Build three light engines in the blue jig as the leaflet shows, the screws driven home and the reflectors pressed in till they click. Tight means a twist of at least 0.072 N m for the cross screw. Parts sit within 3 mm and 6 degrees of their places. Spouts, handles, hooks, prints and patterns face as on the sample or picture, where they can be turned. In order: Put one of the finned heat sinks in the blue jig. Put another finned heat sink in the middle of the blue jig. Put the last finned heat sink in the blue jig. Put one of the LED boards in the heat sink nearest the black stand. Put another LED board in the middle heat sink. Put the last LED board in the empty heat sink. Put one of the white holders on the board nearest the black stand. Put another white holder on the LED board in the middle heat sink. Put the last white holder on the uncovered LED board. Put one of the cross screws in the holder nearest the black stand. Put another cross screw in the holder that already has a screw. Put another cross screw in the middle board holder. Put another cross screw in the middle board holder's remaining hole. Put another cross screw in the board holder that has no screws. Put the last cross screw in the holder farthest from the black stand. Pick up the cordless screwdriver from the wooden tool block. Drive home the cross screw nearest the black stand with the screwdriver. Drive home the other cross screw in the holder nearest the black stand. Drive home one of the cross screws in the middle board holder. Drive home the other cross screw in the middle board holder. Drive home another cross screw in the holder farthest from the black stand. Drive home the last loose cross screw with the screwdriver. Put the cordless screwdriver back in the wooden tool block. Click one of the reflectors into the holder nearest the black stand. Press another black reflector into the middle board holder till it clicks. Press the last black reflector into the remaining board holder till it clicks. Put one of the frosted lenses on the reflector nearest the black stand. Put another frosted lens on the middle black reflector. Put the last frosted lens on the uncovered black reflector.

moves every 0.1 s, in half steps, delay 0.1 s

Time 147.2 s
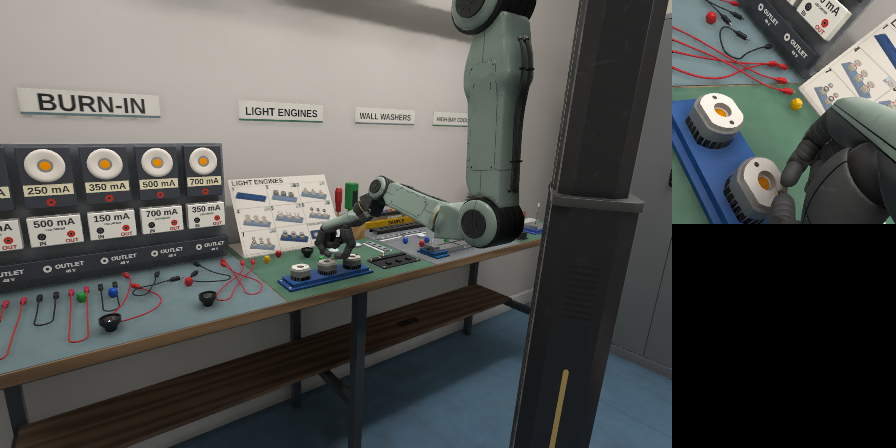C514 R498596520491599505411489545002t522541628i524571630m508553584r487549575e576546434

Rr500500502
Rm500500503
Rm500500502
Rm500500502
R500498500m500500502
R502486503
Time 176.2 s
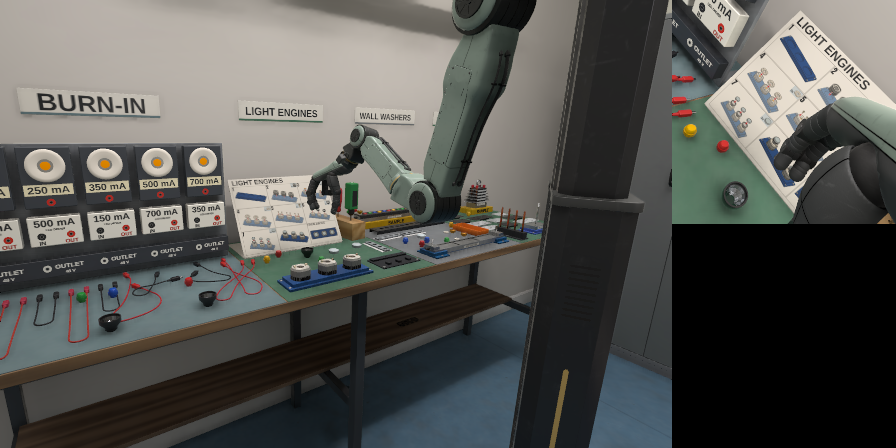C514 R491563557496600503421495561058t519517649i530594650m508594650r487548580e556542471

R532464590499510498500t500507499i500498499m500498499r500501497
R532466590500510497500t500502500i500499500m500499500r500501500
R531466589500508497500t500502500i500498500m500498500r500501500
R532466590502508499500t500498500i500500501m500500501r500500501
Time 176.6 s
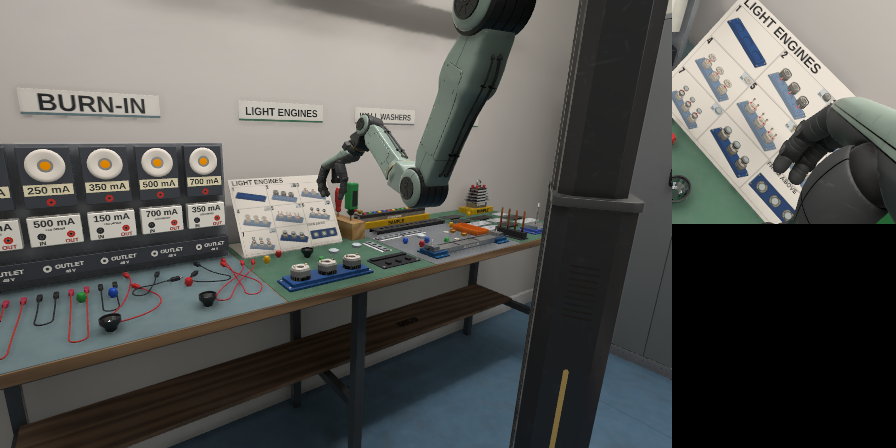C514 R498555577497600502425497566049t519523649i530591650m508591649r487549578e554536487

R532468590500510500500t500499500m500501500
R532470590499510498500i500501500
R533472592500510497500
R533476592502510499500
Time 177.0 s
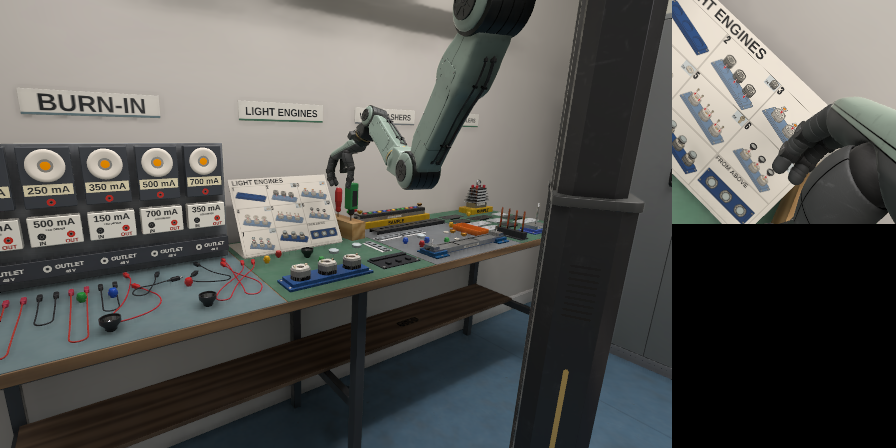C514 R505548597498600501430498571051t519521649i530591650m508591650r487549579e553526503

R531482593500508500500
R531488593499508498500
R532496590500510497500
R528506578502508499500
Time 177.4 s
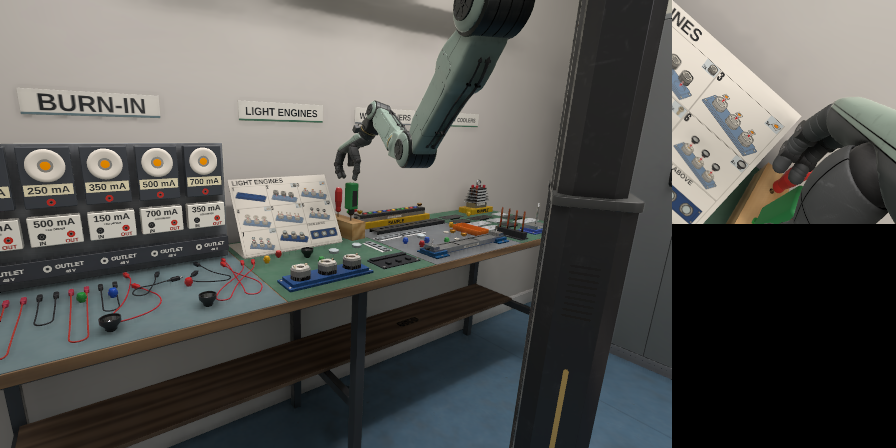C514 R512544617499600499434500575051t519521649i530592650m508591650r487549579e554513518

R520514557503506500500
R511514534
hold
R498502501
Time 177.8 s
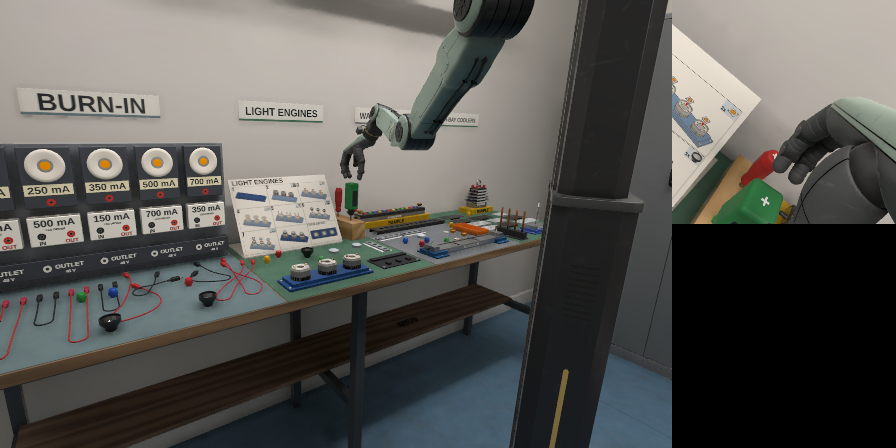C514 R517546631499600499438500578051t519521649i530592650m508591650r487549579e555503527

R499500498502500499500
R499500498
hold
R496510498
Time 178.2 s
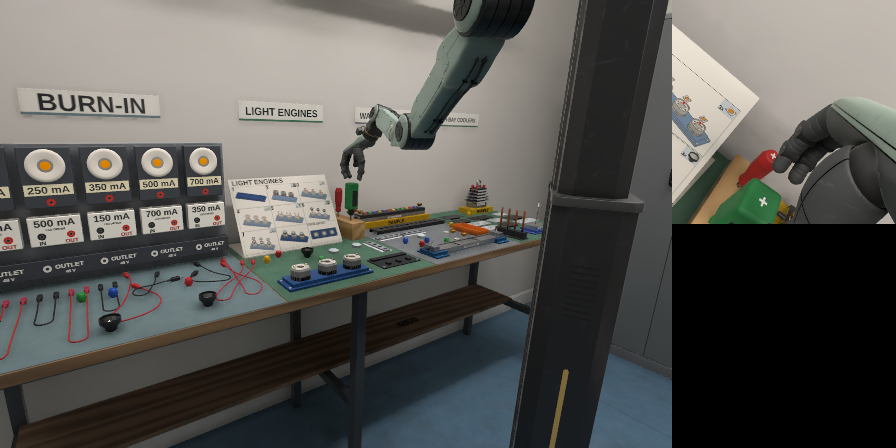C514 R517546631500600500438500578051t519521649i530592650m508591650r487549579e555503527

R490524497
R489540495
R495550496500502500500
R499556498
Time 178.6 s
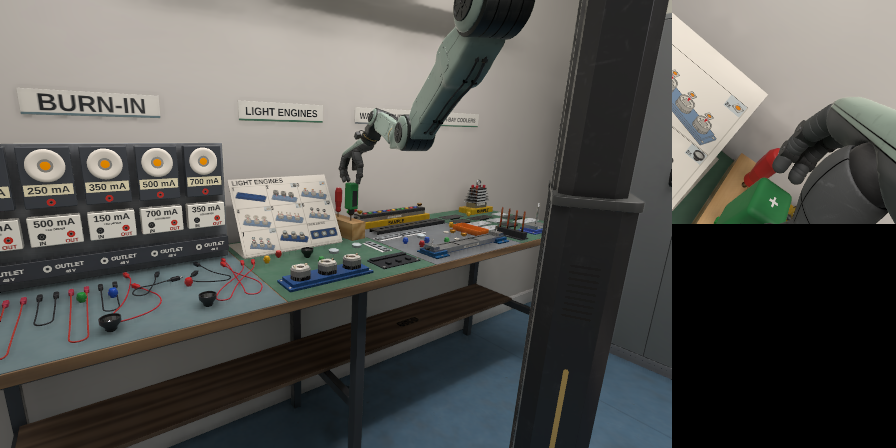C514 R515551630500600500438500578051t519521649i530592650m508591650r487549579e554504526

R502556499
R500554500
R500554500
R500548500
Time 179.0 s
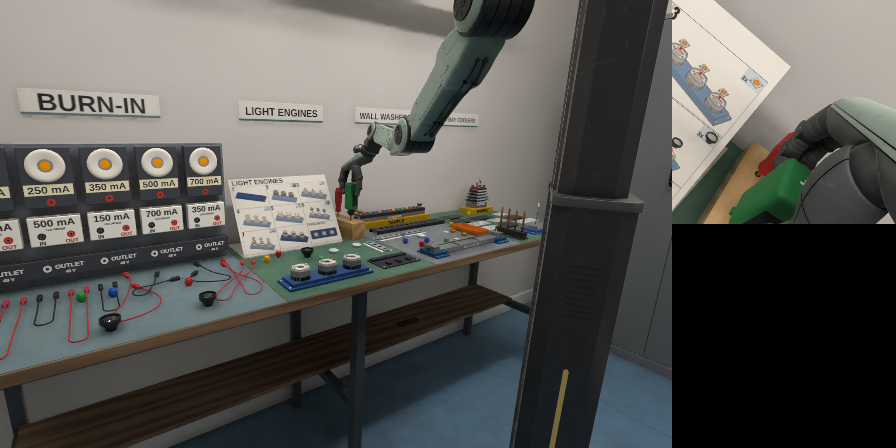C514 R515564630500600499439500579051t519521649i530592650m508591650r487549579e554505525

R500542500
R500526500
R500512500
hold
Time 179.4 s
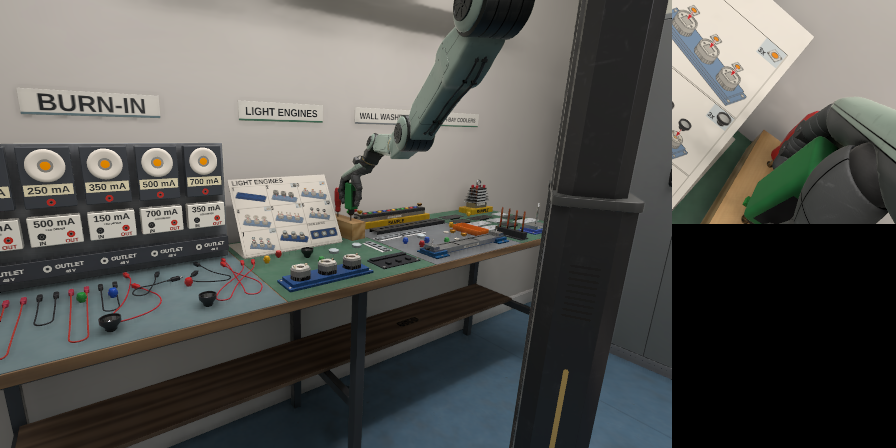C514 R515573630500600500439500579051t519521649i530592650m508591650r487549579e554504526

R500498500
Rt500504500i500496500m500497500
Rt500507500i500493500m500493500
Rt500510500i500490500m500491500
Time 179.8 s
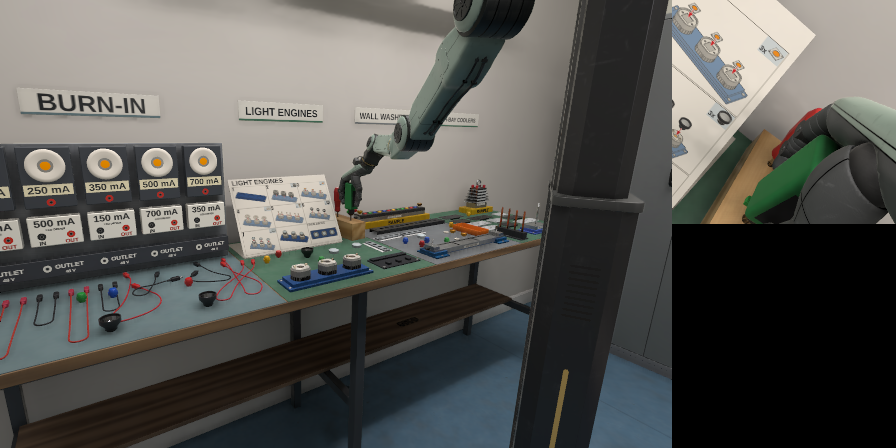C514 R515573630500600500439500579049t519522649i530591650m508591650r487549579e554504526

Rt500504500i500494500m500494500
Rt500500499i500499500m500500499
Rt501511497i500496498m500497498r500500499
Rt502522495i499491498m500492498r500500496
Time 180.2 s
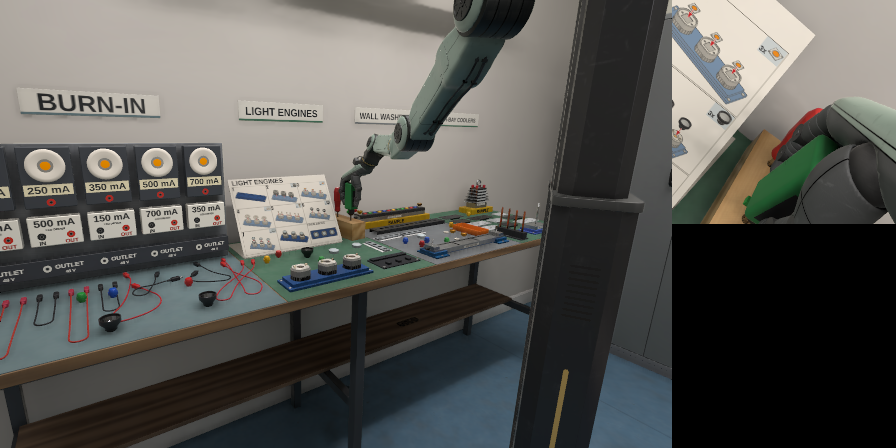C514 R515573630500600500439500579040t519526649i531584650m508585650r487549579e554504526

Rt502527493i499487497m500488497
Rr500500496
Rt502526493i498485496m499487496r500500497
Rr500500497
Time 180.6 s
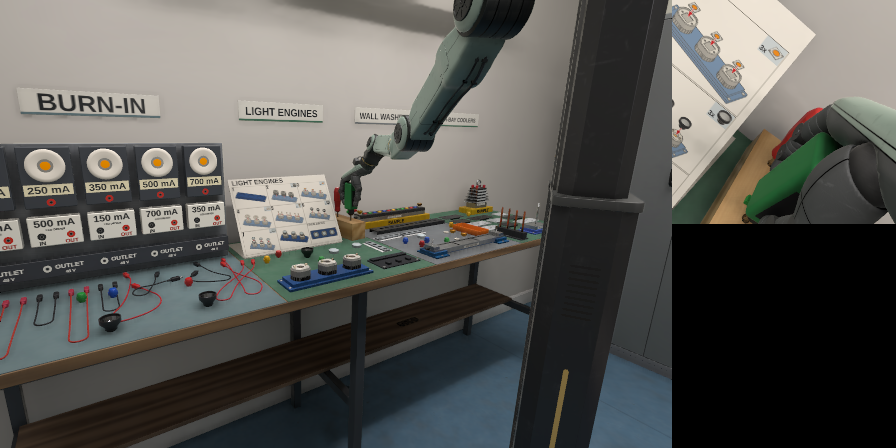C514 R515573630500600500439500579036t519529648i531584650m509584650r487549575e554504526

Rr500501497
hold
Rr500501497
hold
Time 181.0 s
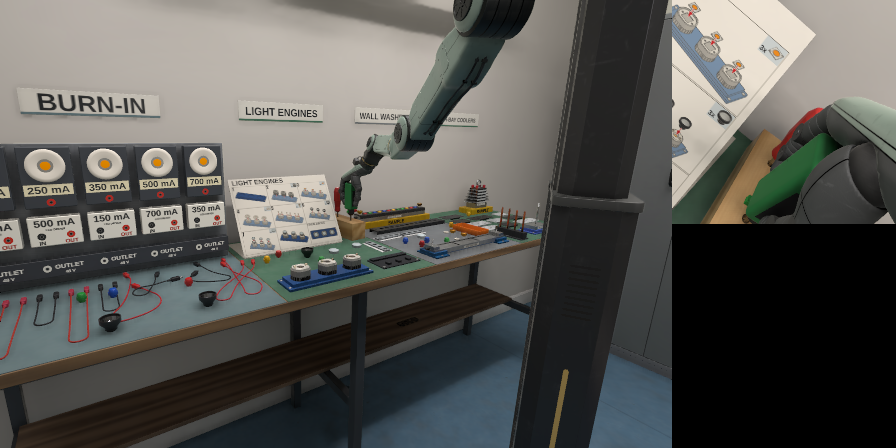C514 R515573630500600500439500579036t519529648i530584650m508584650r487550571e554504526

R502498499i499486497r499501497
hold
hold
R502478499
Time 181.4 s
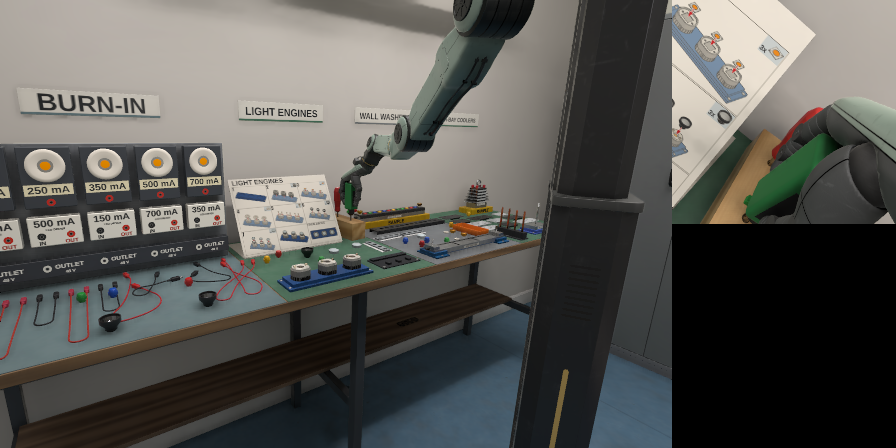C514 R515573630500600500439500579036t519528648i531583650m508584650r486551568e554504525

R502458499
R500444500
R499438498
R499438498
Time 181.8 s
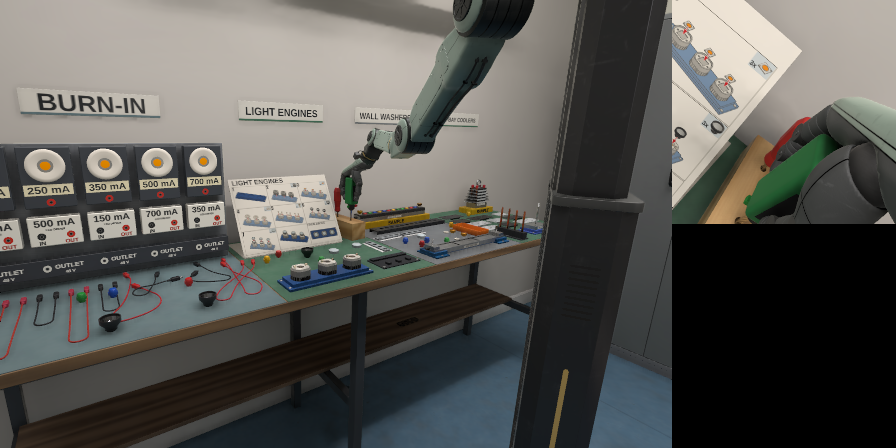C514 R515566630500600500439500579036t519528648i531583650m508584650r486551568e555506524

R499442496
R499450478
R499460457
R499474437500502500500
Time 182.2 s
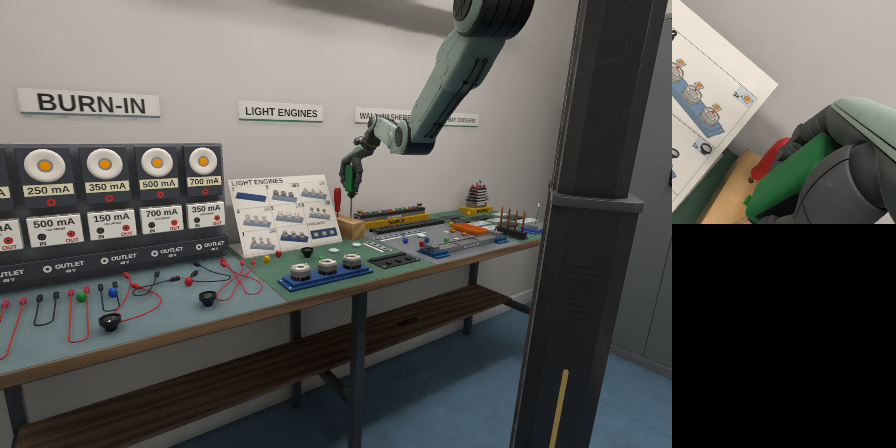C514 R515554628500600500439500579036t519528648i531583650m508584650r486551568e555507523

R501482426
R499490415
R498492406497502500500
R500494400
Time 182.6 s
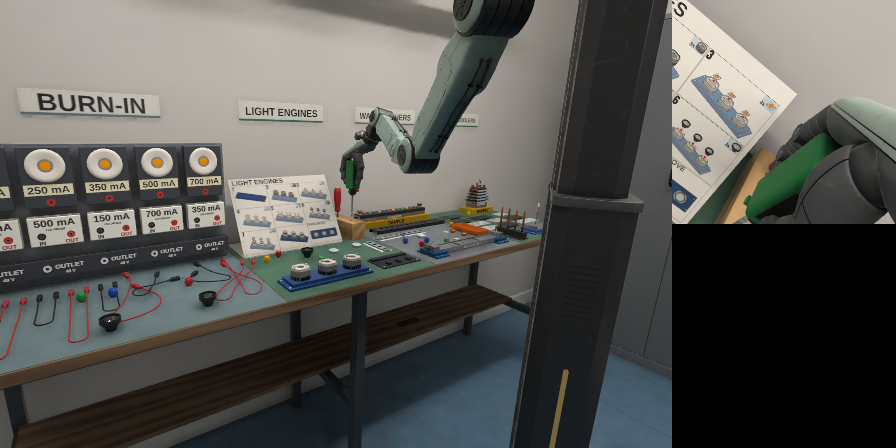C514 R515549613500600501440499580036t519528648i531583650m508584650r486551568e556520511

R501496397497502500500
R499498395
R499500395497502500500
R499502398497502500500
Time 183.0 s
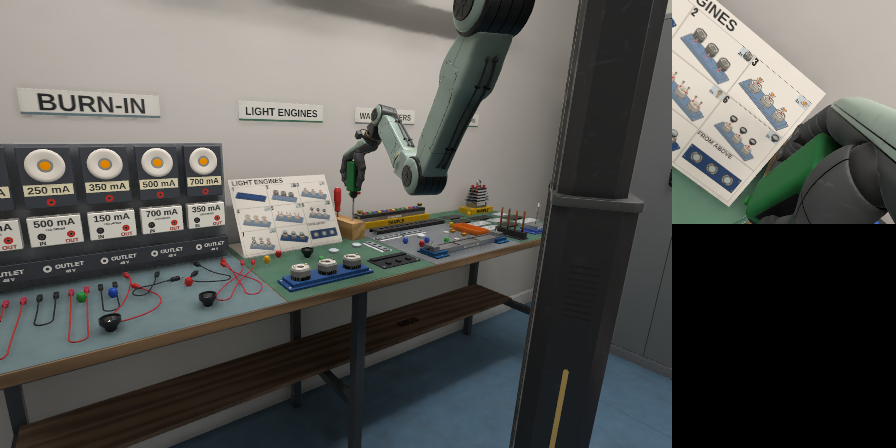C514 R515549591500600501441499581036t519528648i531583650m508584650r486551568e557532495

R499506398497502500500
R501506397497502500500
R500508395497502500500t504527493r500501500
R498510396
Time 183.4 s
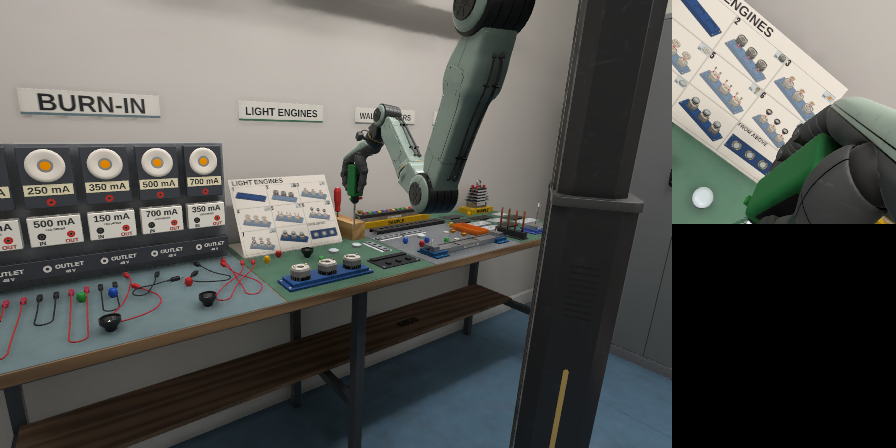C514 R516549568500600501443499582036t519528648i531583650m508584650r486551568e559540478

R499512398497502500500
R500514400
R500518402498502501500
R501520414
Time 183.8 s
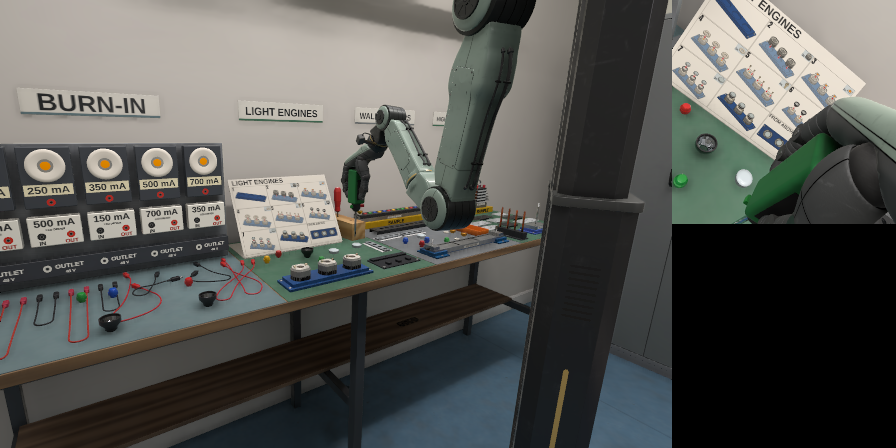C514 R516552546500600500444500583036t520529649i531584650m508584650r486552568e564545459

R500520434497502500500
R498514460
R498506484
hold
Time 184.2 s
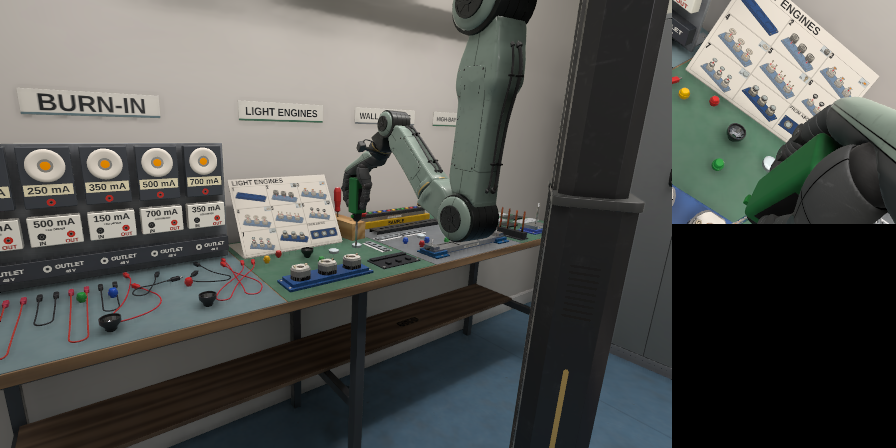C514 R516556531500600500446500584036t520528649i531584650m508584650r486552568e570546445

hold
hold
R506510501
R508522501
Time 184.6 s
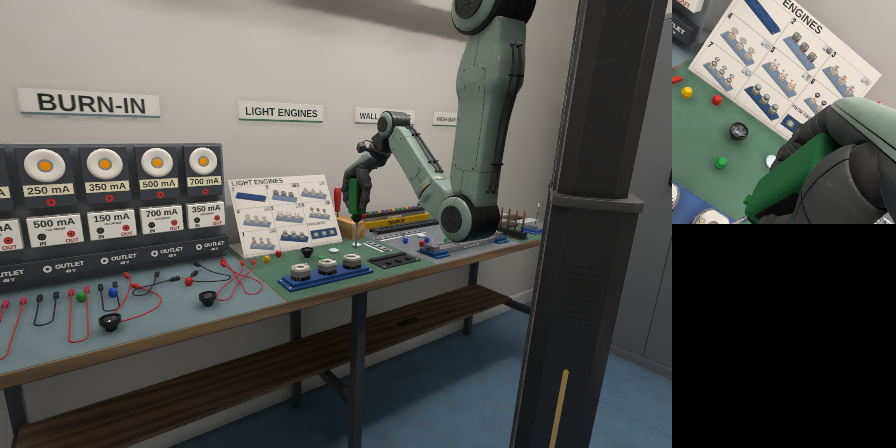C514 R515556531500600499445500584036t520528649i531584650m508584650r486552568e570546445

R506522501
R501516502
R500512500t502526493
R502514499
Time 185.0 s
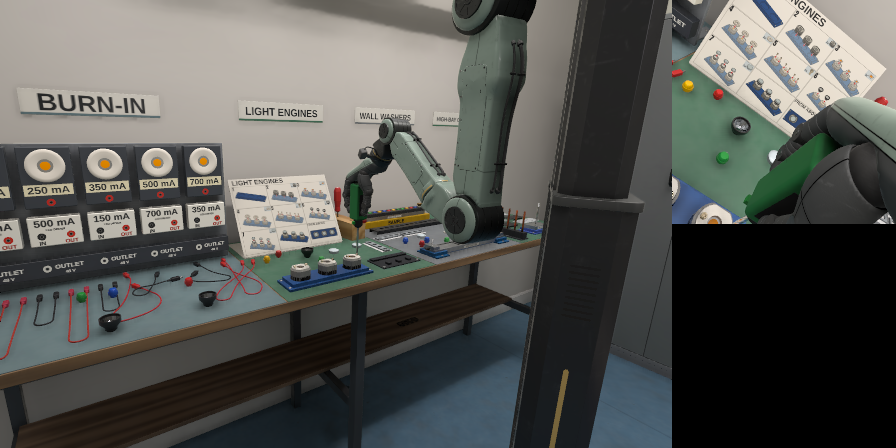C514 R516561532499600499445500584036t520529649i531584650m508584650r486552568e571546443

R502516499
R500516500
R499518498
hold
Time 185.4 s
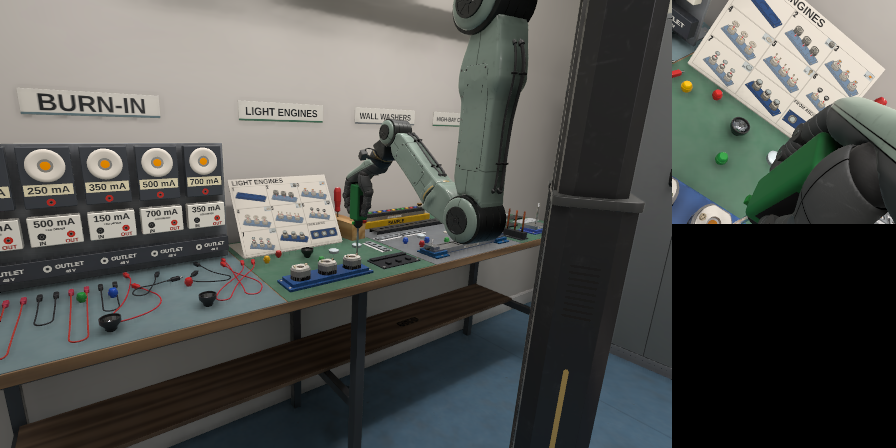C514 R517561532499600500445499584036t520529648i531584650m508584649r486552568e571546442

hold
hold
hold
hold
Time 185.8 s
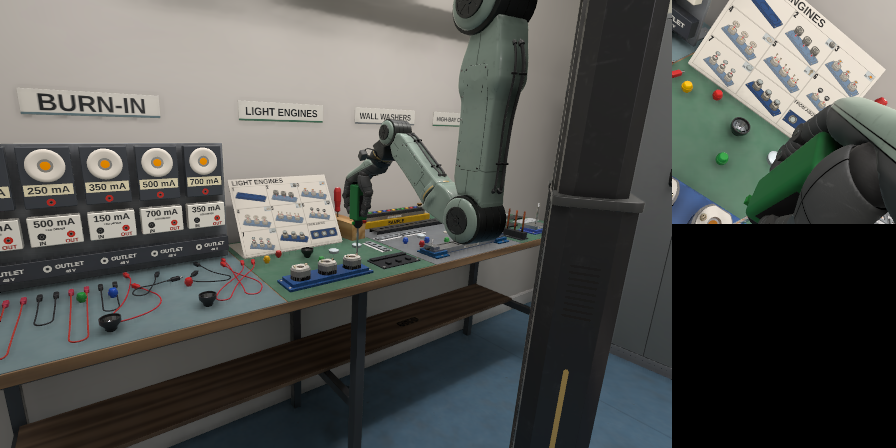C514 R516561532499600500445499584036t520529648i531584650m508584649r486552568e571546442

hold
hold
hold
hold
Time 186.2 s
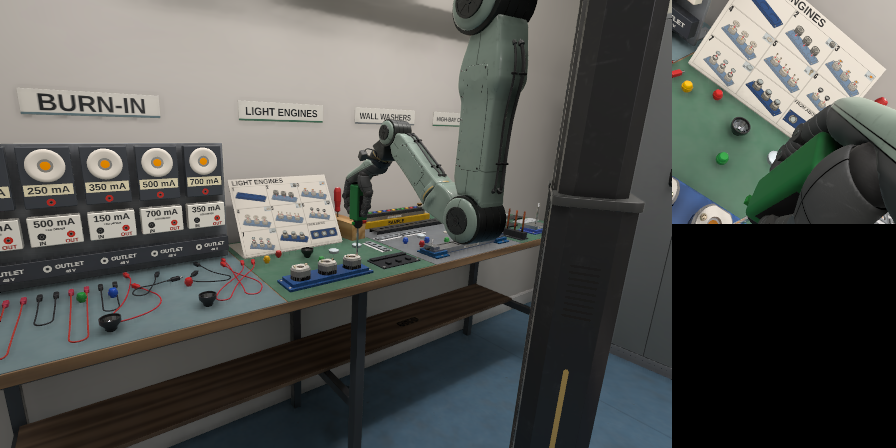C514 R516561532499600500445499584036t520529648i531584650m508584649r486552568e571546442

hold
hold
hold
hold
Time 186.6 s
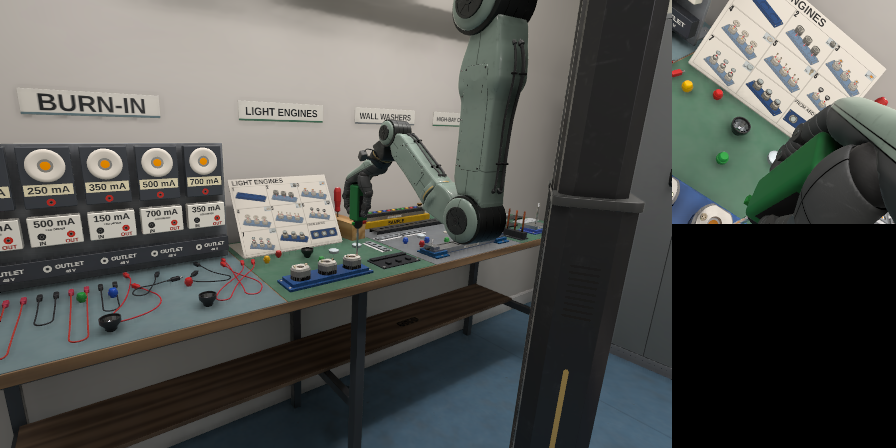C514 R516561532499600500445500584036t520529648i531584650m508584650r486552568e571546442

hold
hold
hold
hold
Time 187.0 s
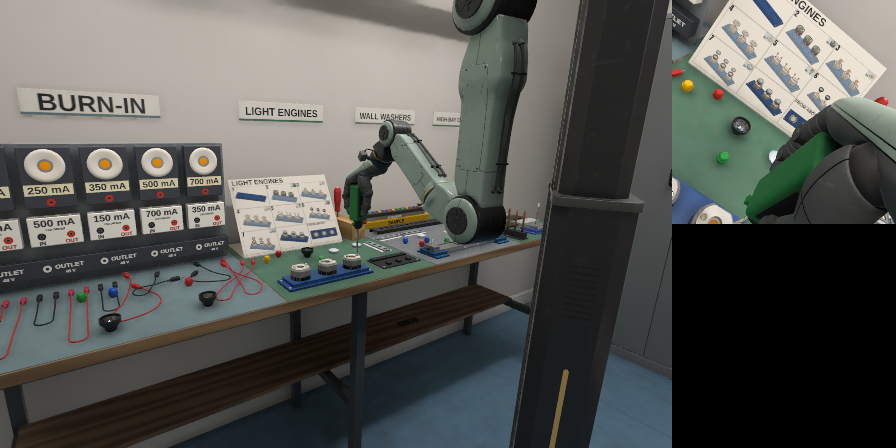C514 R516562532499600500445500584036t520529648i531584650m508584650r486552568e571546442

hold
hold
hold
hold
